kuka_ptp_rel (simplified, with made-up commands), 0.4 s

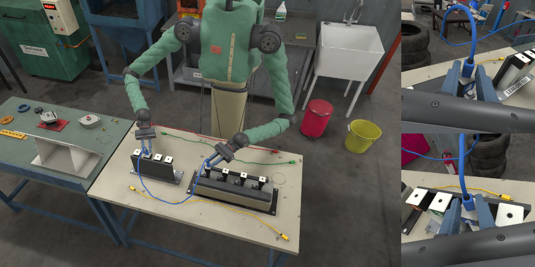R joints 5 52 -25 121 -152 36 24, 712 -287 1038, 80 38 -46, 43 -90 0, 25. L joints 4 24 -23 120 -146 34 -9, 710 73 1053, 77 -60 -22, -62 -79 0, 25. Torso joints 899. Base. Camera 1519 291 2147, -66 -22 -72, -29 96 -2

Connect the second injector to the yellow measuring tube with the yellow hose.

R: PTP_REL {A1 3.66, A2 7.04, A3 -2.42, A4 3.81, A5 7.61, A6 6.24, A7 -3.18}
L: PTP_REL {A1 2.58, A2 8.63, A3 -0.52, A4 4.56, A5 4.26, A6 8.54, A7 -1.55}
